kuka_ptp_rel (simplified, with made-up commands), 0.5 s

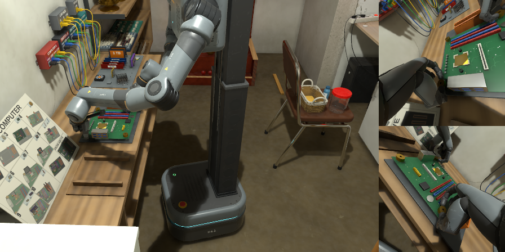R joints -2 33 -68 113 -27 -68 75, 341 -36 30, 1 -1 -100, 100 8 1, 6, tips 16 31 107, 25 63 109, 6 44 69, -13 40 60. L joints 34 38 -53 81 77 -49 -46, 558 106 29, 0 1 -100, -26 97 1, 5, tips 16 -32 107, 25 -63 108, 6 -44 66, -13 -41 59. Torso joints 763. Base. Camera 366 1248 872, -18 -78 -60, -97 23 0

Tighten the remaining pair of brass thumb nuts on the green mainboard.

R: PTP_REL {A1 -5.15, A2 -17.67, A3 4.54, A4 -10.02, A5 -9.93, A6 -20.98, A7 20.72}
R: GRIP(0.0)
R: SET_thumb({thumb_x -0.2, thumb_y -6.7, thumb_z 3.0})
R: SET_index({index_x 1.0, index_y 6.7, index_z 4.0})
R: SET_middle({middle_x 0.0, middle_y 1.1, middle_z -4.5})
R: SET_ring({ring_x -0.1, ring_y 1.0, ring_z -2.2})
L: PTP_REL {A1 12.01, A2 -10.48, A3 -1.32, A4 -22.77, A5 13.75, A6 -22.88, A7 -41.68}
L: GRIP(0.0)
L: SET_thumb({thumb_x 0.0, thumb_y 2.3, thumb_z 1.2})
L: SET_index({index_x 0.0, index_y -2.4, index_z 1.8})
L: SET_middle({middle_x 0.0, middle_y -1.0, middle_z -1.8})
L: SET_ring({ring_x -0.2, ring_y -1.0, ring_z -1.1})
